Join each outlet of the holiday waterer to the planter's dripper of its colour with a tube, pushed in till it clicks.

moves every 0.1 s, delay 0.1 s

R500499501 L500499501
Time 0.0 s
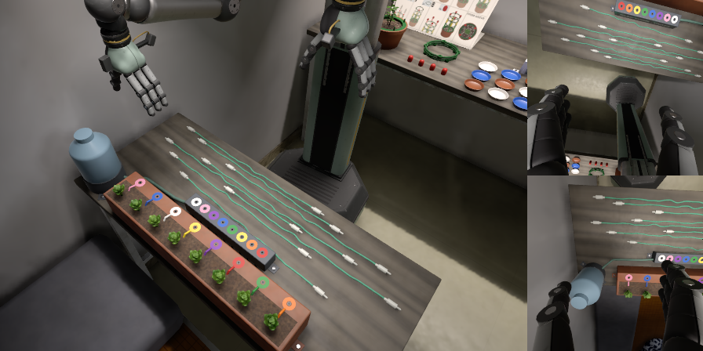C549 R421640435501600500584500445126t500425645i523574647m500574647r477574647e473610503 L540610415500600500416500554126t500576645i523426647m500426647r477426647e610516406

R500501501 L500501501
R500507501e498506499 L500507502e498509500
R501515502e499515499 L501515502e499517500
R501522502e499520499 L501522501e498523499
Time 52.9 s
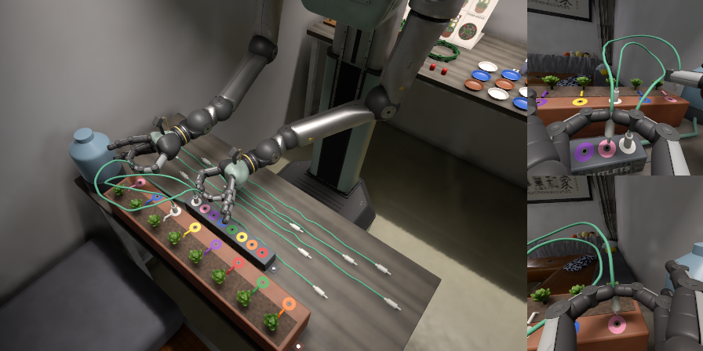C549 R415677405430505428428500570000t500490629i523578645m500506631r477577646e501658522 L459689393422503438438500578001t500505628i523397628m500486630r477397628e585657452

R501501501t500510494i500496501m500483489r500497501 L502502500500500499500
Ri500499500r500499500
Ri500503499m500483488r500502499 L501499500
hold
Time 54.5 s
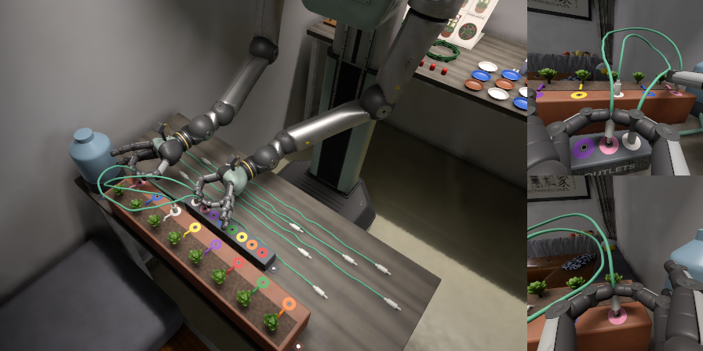C549 R415682404429506429429500571000t500489629i523577646m500506632r477577645e501657520 L458693391422503438438501578001t500505628i523397628m500486630r477397628e582656452

R499505499 L498505499
R499504499 L499505499
R500504500 L500506500
R502504503 L502506501
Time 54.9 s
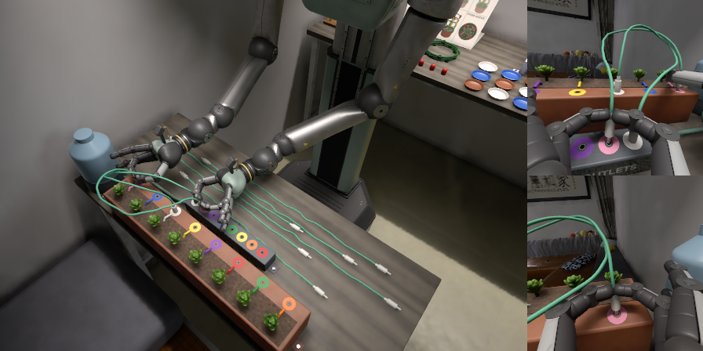C549 R414683404429505429429500571000t500489629i523577646m500506632r477577645e501657519 L458694390422503438438501579001t500505628i523397628m500486630r477397628e579656451

R504503505t500513492m500480485 L505505502
R503503505t500515490m500477482 L507505503
Rt500517488m500474478 L507503504
Rt500518486m500472475
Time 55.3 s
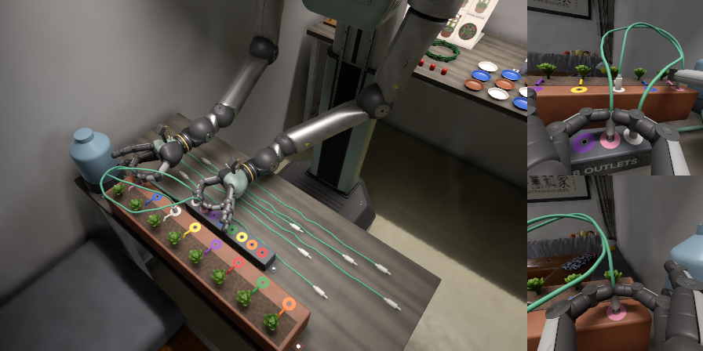C549 R415684405429505429429500571000t500490630i523577646m500506632r477577645e501657520 L459695391422503438438501579001t500505628i523397628m500486630r477397628e581656452

Rt500520484m500469472
Rt500521483m500468470
R502503502
hold
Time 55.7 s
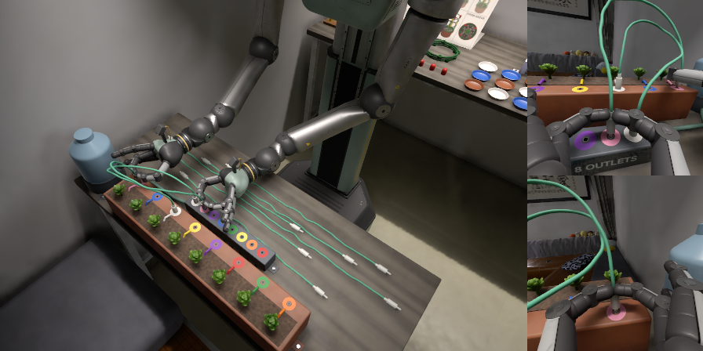C549 R415684405429505429429501571000t500490630i523577646m500506632r477577645e501657520 L459695391422503438438501578001t500505628i523397628m500486630r477397628e582656452

hold
hold
hold
hold
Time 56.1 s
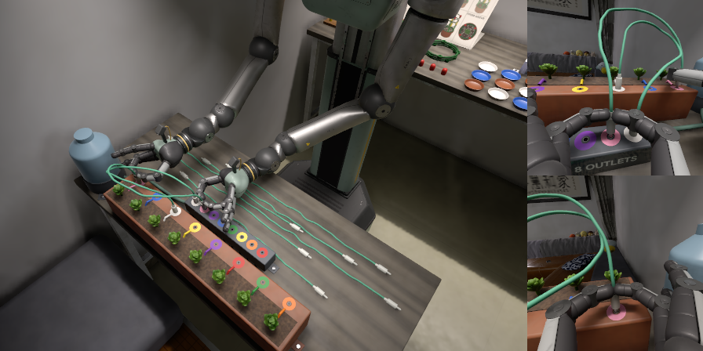C549 R415684405429505429429500571000t500490630i523577646m500506632r477577645e501657520 L459695391422503438438501578001t500505628i523397628m500486630r477397628e582656452

R503509505504500496500 L504509503503500496500
R504515507508500493500 L506514505506500493500
R504519507508500492500 L508519505506500492500
R504523506507499493500 L508522502505500493500
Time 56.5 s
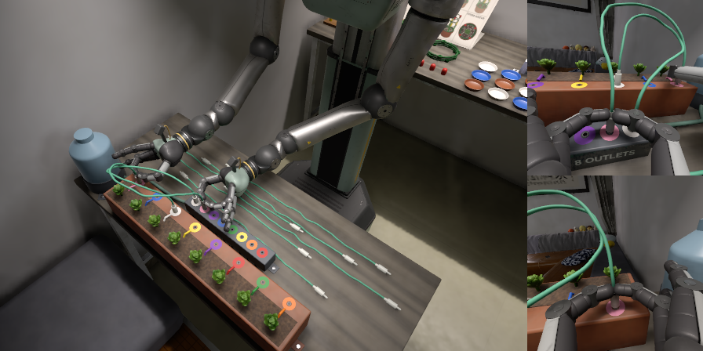C549 R415685406430514430429501571000t500489630i523577646m500506633r477577645e502657521 L460696393422510438438500579002t500505629i523397628m500486630r477397628e583657453

R503521505 L507523500
R502519505505500497500t500522482m500467468
L505519501502500496500
R502518505 L505518500
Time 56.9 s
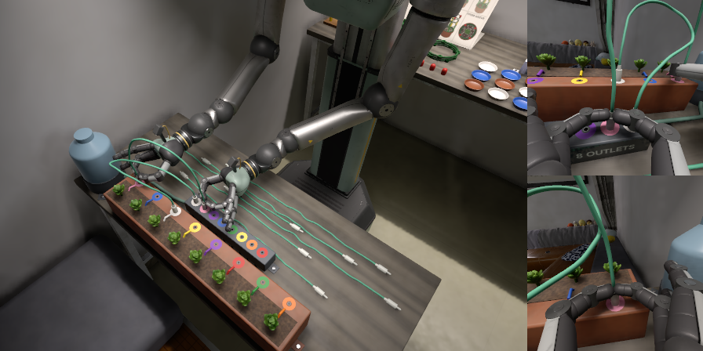C549 R416686406431516430429501570000t500489630i523577646m500506633r477577645e501657520 L460697393422513439438500579002t500506629i523397628m500486630r477397628e583657452

R502512504 L504512500
R502506503e499501506 L503506500e505501497
R502505503 L503504500
R502504503
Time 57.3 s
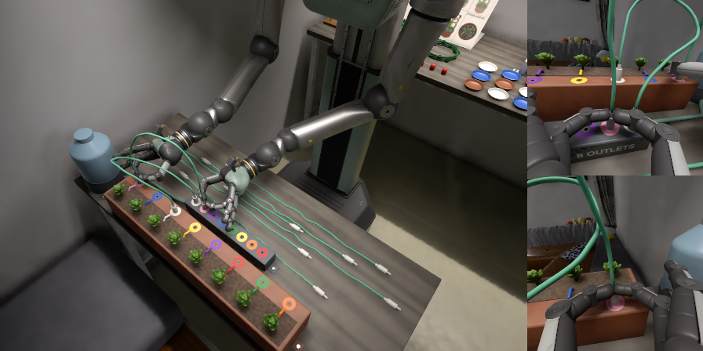C549 R416686406431518430429500570000t500489630i523577646m500506633r477577645e501658522 L460697393422516439438501579002t500506629i523397628m500486630r477397628e585657452

hold
hold
hold
hold
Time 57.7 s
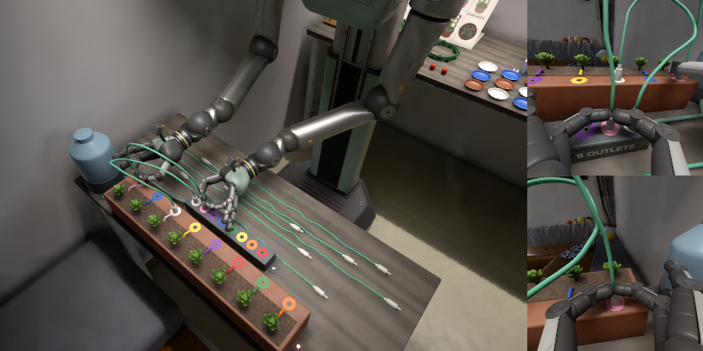C549 R416686406431519430429500570000t500489630i523577646m500506633r477577645e501658522 L460697393422516439438501579002t500506629i523397628m500486630r477397628e585657452

hold
hold
Rt500520484i500503498m500470472r500503499 Lt500499499m500502499
R502503502t500510491i500513493m500484485r500512493 L502503501t500500499m500501500
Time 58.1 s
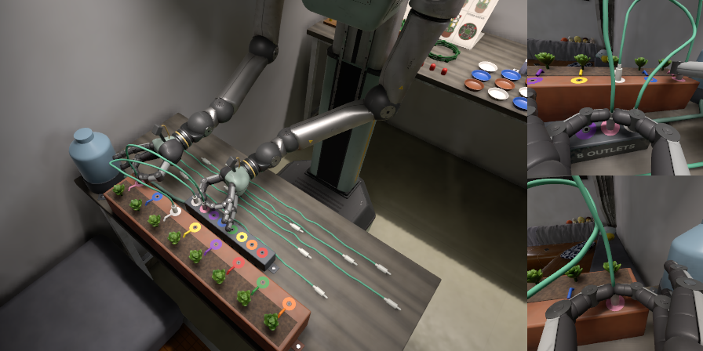C549 R416686406431519430429500570000t500489630i523577645m500506633r477578645e501658522 L460697393422516439438501579002t500506629i523397628m500486630r477397628e585657452

R502502502t500497498i500520488m500503495r500518489 L502502501t500501500m500499500
R502501502t500492500m500511498r500516490 L501501501
R503500503t500492500i500513491m500512498r500513491 L502500502t500502500m500498500
R504499504t500492500i500509493r500509493 L502499503m500498500
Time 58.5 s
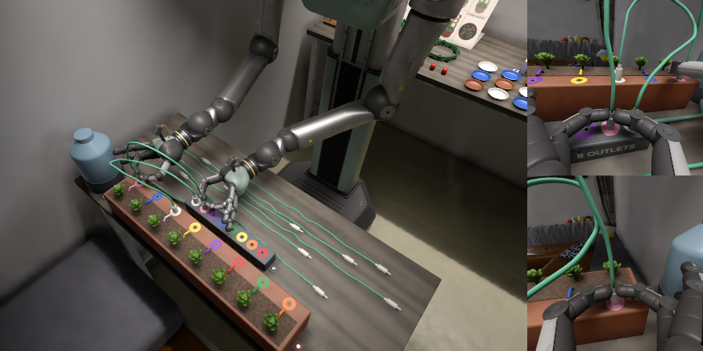C549 R416686406431520430429500570011t500485629i523596634m500513630r477596635e501658522 L460697393423516439438501579003t500506629i523397628m500485630r477397628e585657452

R506496506t500496499m500504500r500507494 L504497504t500507500m500495500
R509492509t500499500m500500501 L507495505t500511500i500500501r500500501
R511487511t500501500 L510491508
R512484513502499501500 L512487509499500499500i500501501m500500501r500501501
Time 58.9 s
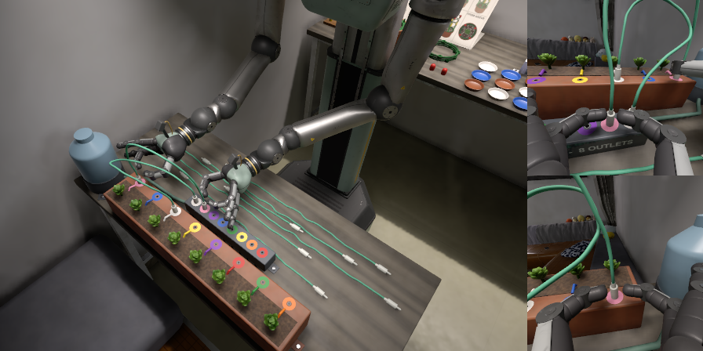C549 R418684409431520430429500570019t500481629i523602630m500517630r477602629e503658525 L462696394423517439438501579014t500513629i523396628m500481630r477396628e587658453

R513486514508498502500 L513485507499500496500
R513490515513497503500 L514483505499501493500m500502501
R513493516516496504500 L517483502498502488500m500502500
R514494516518496505500 L518483499498503484500
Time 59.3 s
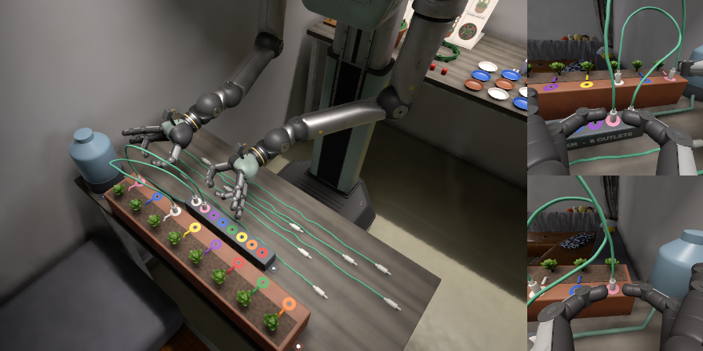C549 R424679416433529432426485566017t500482629i523602629m500517631r477602629e506659535 L469689397424524440440509579018t500518628i523397629m500482631r477398629e597659453

R514495515518496505500 L518484497498503482500e515500486
R513495515518496505500 L518485497497503482500e511499486
R514495516518496504500 L518485496497503482500e507498488
R514495516518495504500 L518486497497503482500e503498489
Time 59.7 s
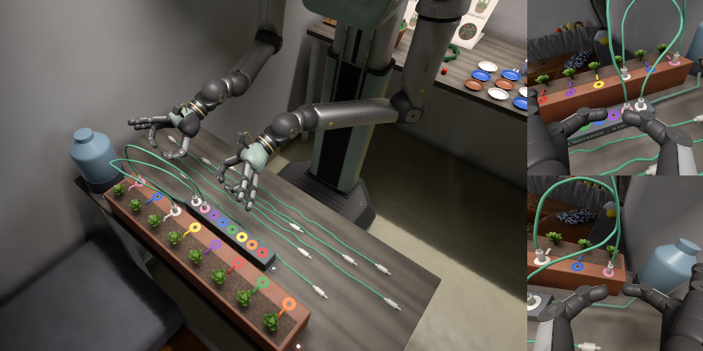C549 R429677422434540436425465556017t500482629i523602629m500517631r477602629e505659539 L476683396429540442447525581018t500518628i523397629m500483631r477397629e602659449

R514498516518494503500 L520486496498503481500e500498488
R514502515518494502500 L521489496498503481500e499498486
R514506516518493500500e489498508 L523492495499504482500e502497483
R515508516517491498500 L526497495500505482500
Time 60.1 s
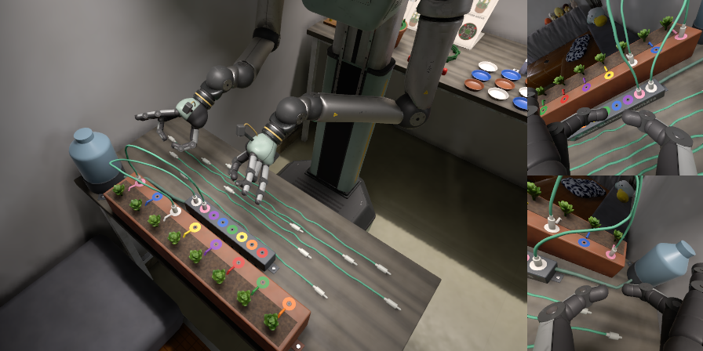C549 R435677429438554443422449537017t500482629i523602629m500517631r477602629e504659542 L484679394440556444461541583018t500518628i523397629m500483631r477397629e604658444

R515508517517491498500 L530499494500506482500
R515509517517491498500 L532501494501507483500
R515509516517491498500 L532503493501508483500
R514510517517490498500 L533504493501508482500
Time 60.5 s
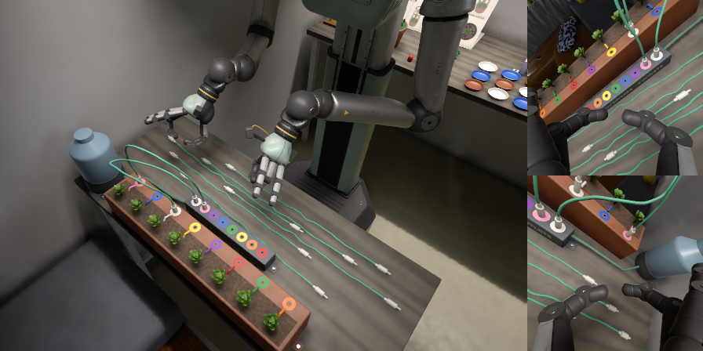C549 R442682437448571452417445509017t500482629i523602629m500516631r477602629e496657547 L499679391453573451484548586018t500518628i523397629m500483631r477397629e610655435

R513511517516489498500 L533504492501508482500
R511512519515488497500 L534505491502508483500
R509512520513487497500 L536509491502509485500
R510513520512486498500 L538513489502511486500
